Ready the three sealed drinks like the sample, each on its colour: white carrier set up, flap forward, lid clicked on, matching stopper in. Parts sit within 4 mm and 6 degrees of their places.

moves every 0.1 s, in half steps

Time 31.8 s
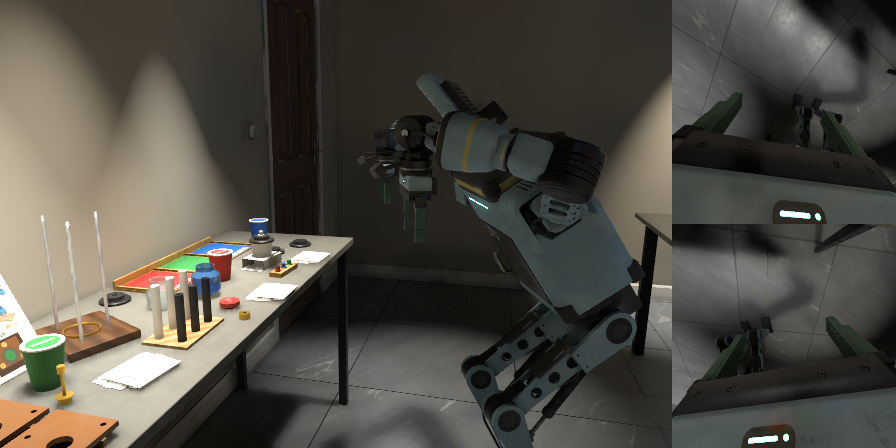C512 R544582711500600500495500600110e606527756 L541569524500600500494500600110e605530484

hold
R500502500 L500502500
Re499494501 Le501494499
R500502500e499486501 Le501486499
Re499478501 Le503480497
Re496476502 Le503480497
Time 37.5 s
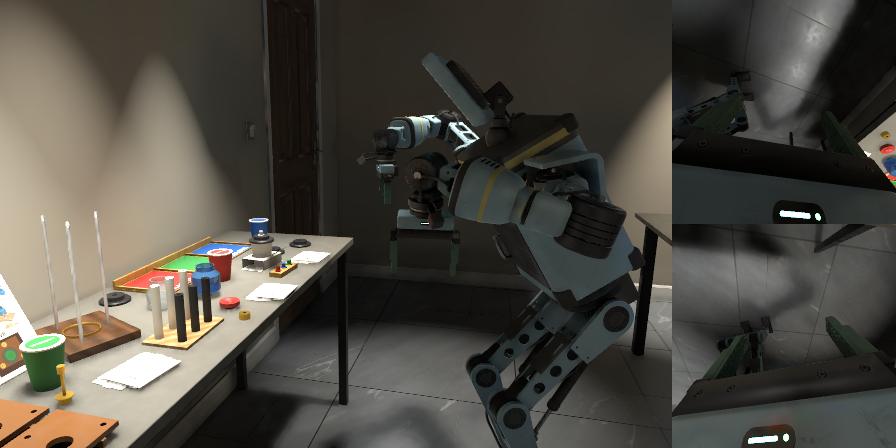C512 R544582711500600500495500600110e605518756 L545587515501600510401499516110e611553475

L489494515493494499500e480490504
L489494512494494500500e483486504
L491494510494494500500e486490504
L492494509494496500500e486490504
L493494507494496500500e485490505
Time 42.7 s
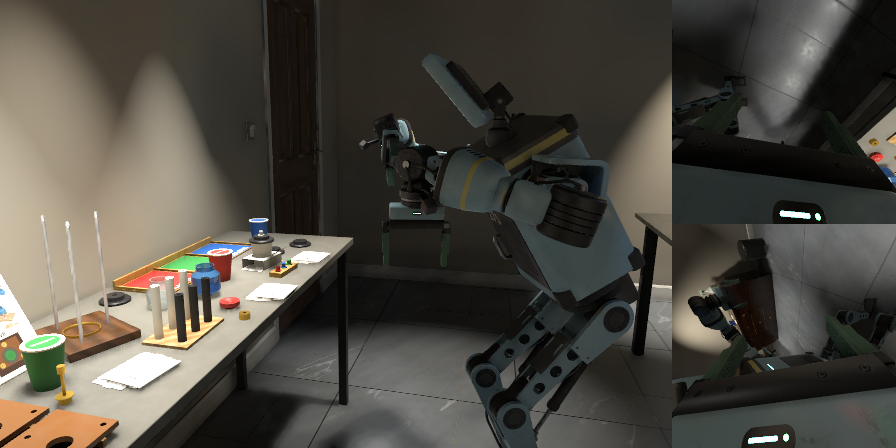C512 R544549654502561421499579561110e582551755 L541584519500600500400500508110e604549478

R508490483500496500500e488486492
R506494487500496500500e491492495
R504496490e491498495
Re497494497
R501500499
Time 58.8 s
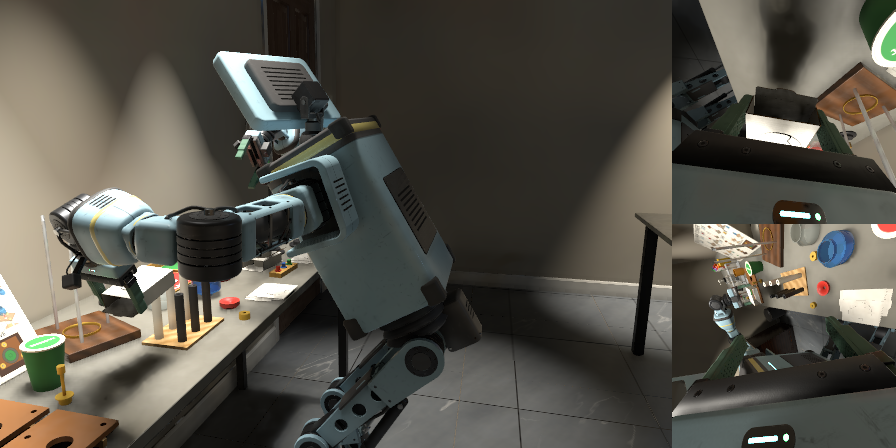C512 R433548638477561424517579559110e499549722 L392597504515590540408498540084e452551442

L514470625525496490500
L514484628524496492500e453512520
L514492631522496493500e449508524
L514492631522496493500e445510531
L514492628521496492500
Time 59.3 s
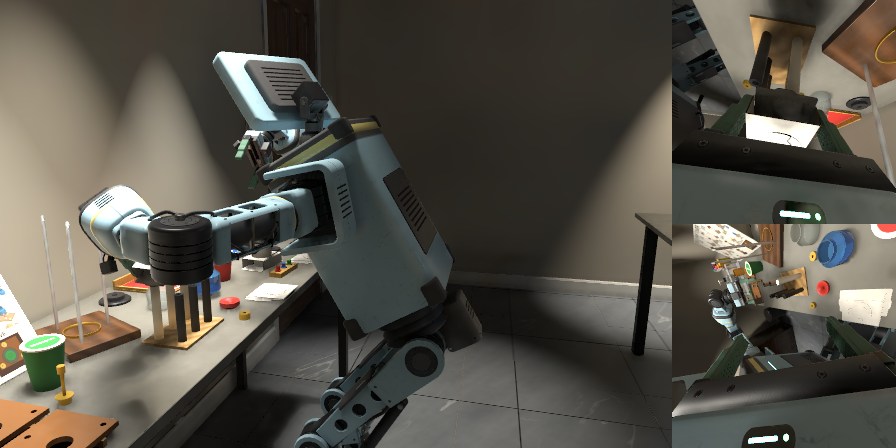C512 R433548638477561424517579559110e499549722 L396593538520579558407498536084e439554448

R497500497500500500460 L514492631521496492500
R476500484500500500460 L513492630522496493500
R454500470500500500460 L513492630522496493500
R434500454500500500466 L511492625522496493500
R423502445 L511492628522496493500e441526566
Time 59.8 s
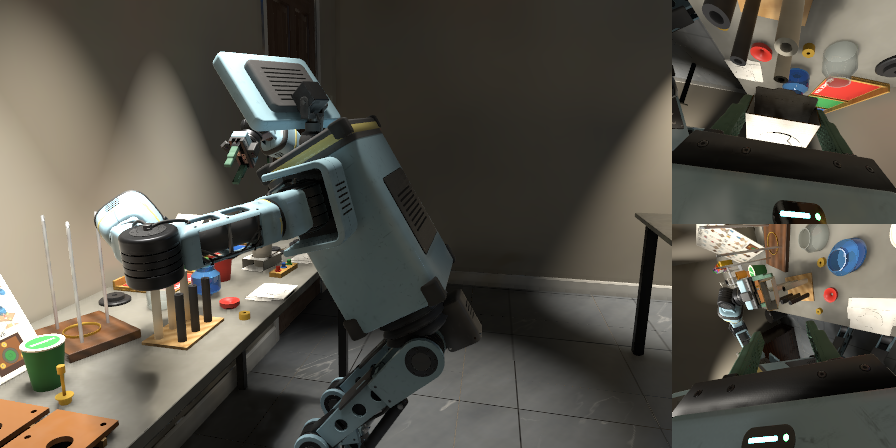C512 R422548630478561424517579559055e488549719 L400590573523565573405498532084e422560462

R435508447 L511492628522494493500e443522573
R455516452500500500500 L513492624522494493500e449522572
R474522458 L512492607519496493500e460522563
R485526465 L507494582514498496500
R493516478 L503498545507498498500
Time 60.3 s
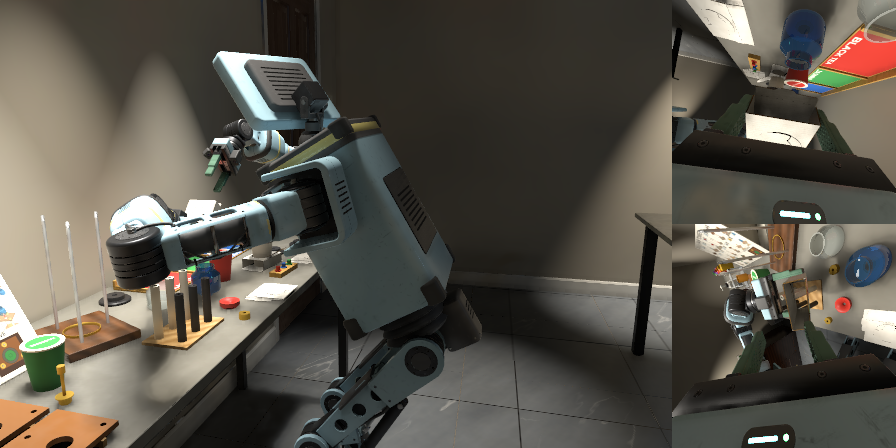C512 R412553619478561424517579559055e474549712 L403588601525551582404499529084e410566479

L501502514503498500500
hold
R501500501
L500500500
hold
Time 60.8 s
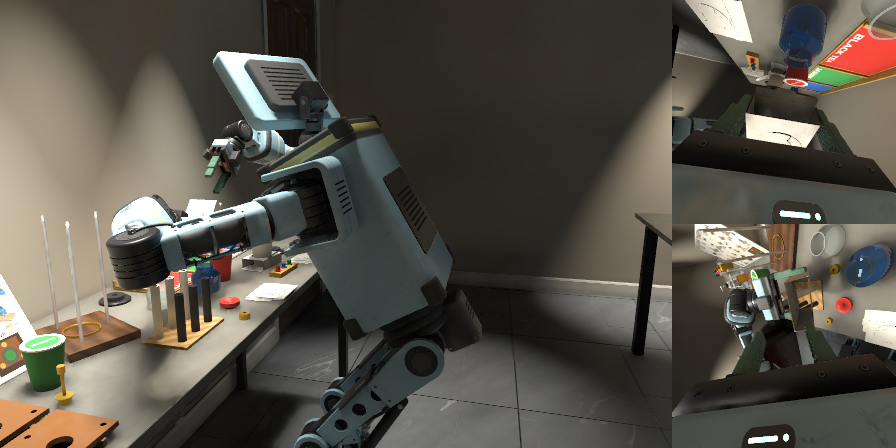C512 R412553619478561424517579559055e473549712 L403588601524550583404498528084e409566481

R497506492501498501500
R492518479
R488528468499498501500
R488532460493500505500
R488534457490500505500e485520489
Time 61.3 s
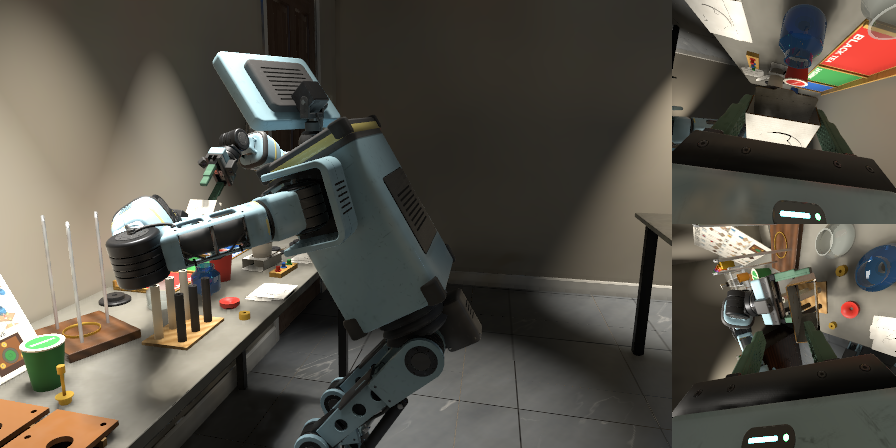C512 R410559611477559422515581557055e470552709 L403588601524550583404498529084e409566481

R488532454489500503500e484520488
R489530455489500503500
R489528458492500503500
R488522462494500500500
R490520467497500500500
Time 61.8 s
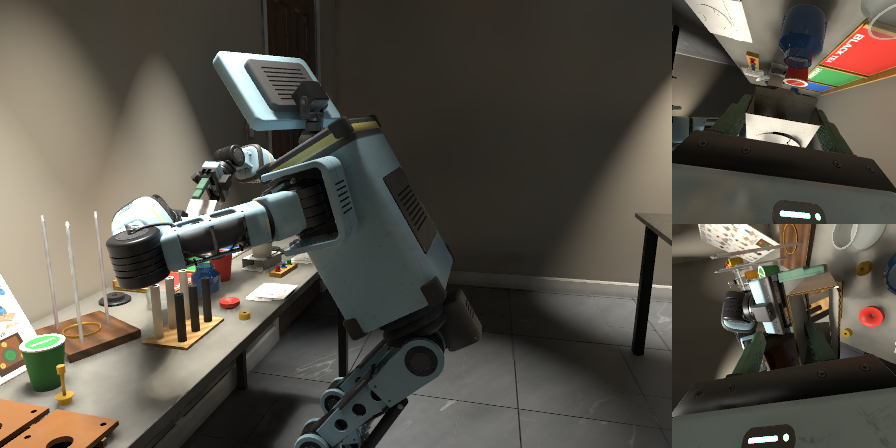C512 R407566600477552418513585551055e464558705 L403588601524551583404498529084e409566481

R493516475
R497506489
R502494510
R509482532501500499500
R513468552507500498500
